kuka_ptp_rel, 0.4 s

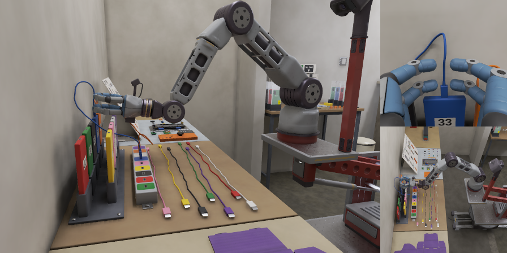R joints -11 47 102 12 -69 84, 1109 101 211, 99 -1 16, -1 -100 0, 18, tips 18 -17 131, 18 17 130, -18 17 130, -18 -18 130. Torso joints 336. Base. Camera 1008 977 310, -23 -95 -21, -97 23 0

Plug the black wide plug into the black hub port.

PTP_REL {A1 -1.15, A2 -8.62, A3 12.29, A4 -1.10, A5 2.62, A6 -3.45}
GRIP(18.9)
